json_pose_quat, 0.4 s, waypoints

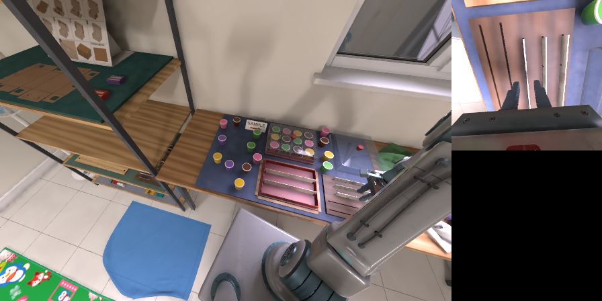R 479 -224 81, 0 0 -100, 97 23 0, 26. Base. Camera -12 185 724, 52 29 -81, 48 -88 0
{"arm": {"position": [0.479, -0.224, 0.081], "rotation": [0.003, 0.620, 0.784, 0.000], "gripper": 0.026}, "base": [0.000, 0.000, 0.000]}

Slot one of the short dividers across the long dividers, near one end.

{"arm": {"position": [0.481, -0.224, 0.046]}}
